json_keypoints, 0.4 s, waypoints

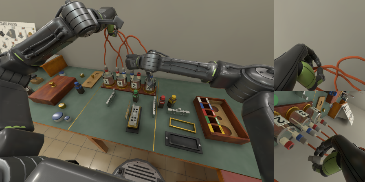R 600 135 242, 95 2 -30, -10 96 -25, 21, tips 15 25 125, 24 59 126, 6 63 125, -10 40 66, -21 39 59. L 591 227 404, 71 -1 -71, -71 -1 -71, 0, tips 18 -34 107, 19 -52 109, 7 -45 63, -10 -43 56, -22 -41 51. Base. Head 13 45. Camera 102 20 510, 69 15 -71, 22 -98 0
{"right": {"points": [485.6, 132.2, 277.3, 602.2, 115.1, 246.7, 598.1, 154.6, 236.4], "thumb": [14.6, 24.8, 124.5], "index": [24.0, 58.5, 125.8], "middle": [5.8, 63.2, 125.5], "ring": [-9.7, 40.4, 66.1], "little": [-21.4, 39.2, 59.3]}, "left": {"points": [506.0, 227.9, 489.0, 583.9, 227.1, 397.3, 598.1, 227.2, 411.5], "thumb": [17.7, -34.2, 106.7], "index": [19.1, -51.5, 108.7], "middle": [6.6, -44.7, 62.7], "ring": [-10.0, -43.1, 56.2], "little": [-21.7, -41.4, 51.2]}, "base": [0.0, 0.0, 0.000], "head": [0.219, 0.785]}

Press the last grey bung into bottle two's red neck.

{"right": {"points": [485.4, 132.3, 277.5, 601.1, 124.6, 244.5, 598.9, 145.4, 239.0], "thumb": [18.0, 53.9, 114.9], "index": [21.6, 47.0, 120.5], "middle": [5.2, 48.8, 119.8], "ring": [-9.8, 40.4, 63.1], "little": [-20.4, 39.1, 56.3]}, "left": {"points": [505.8, 227.9, 489.3, 583.7, 227.0, 397.6, 597.8, 227.2, 411.7], "thumb": [18.0, -39.5, 103.0], "index": [20.4, -44.1, 103.8], "middle": [6.6, -44.8, 62.7], "ring": [-10.1, -43.3, 56.0], "little": [-21.3, -41.4, 51.2]}, "base": [0.0, -0.1, 0.000], "head": [0.216, 0.785]}
